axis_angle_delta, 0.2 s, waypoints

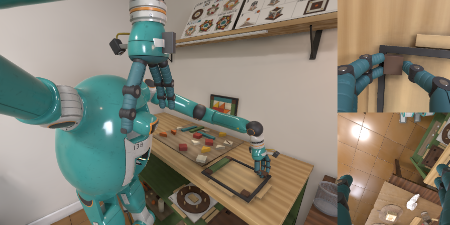R 327 -250 451, 0 0 -100, 0 100 0, 126, tips 0 -75 146, 12 74 147, -12 74 147. L 633 283 34, 30 8 -95, -43 -88 -21, 25, tips 0 21 146, 12 -22 147, -12 -22 146. Base. Camera 472 -506 534, -38 88 -28, 92 39 0

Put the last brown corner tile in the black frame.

left position: 0.2 0.0 -0.2; rotation: -0.27 -0.68 -0.68 0.1; gripper: 1.0; thumb: 0.0 -0.6 -0.2; index: 0.0 0.5 -0.1; middle: 0.0 0.5 -0.2
base: 0.0 0.0 0.0
